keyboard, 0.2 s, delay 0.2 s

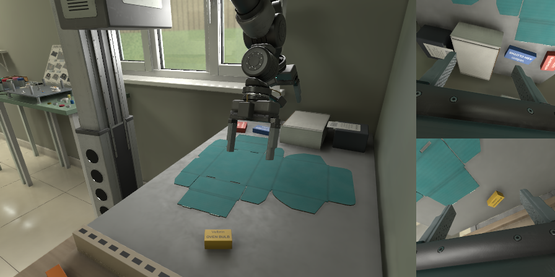R 92 266 546, -15 93 -33, 71 -13 -69, 106. L 261 217 857, 37 88 30, -79 12 60, 92. Base. Camera 1224, -1 39 92, 100 3 0

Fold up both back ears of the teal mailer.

R> a1 f31 s2 i5 e21 l6 x69 L> a2 f33 w16 k10 q23 j1 x69
